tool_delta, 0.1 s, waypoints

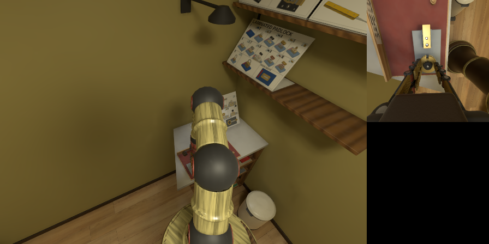R 82 1006 592, 0 100 0, 45 0 -89, 37. Base. Camera 1084, 0 71 70, 100 0 0

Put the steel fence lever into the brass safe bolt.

R517492486501499500500 B500500501
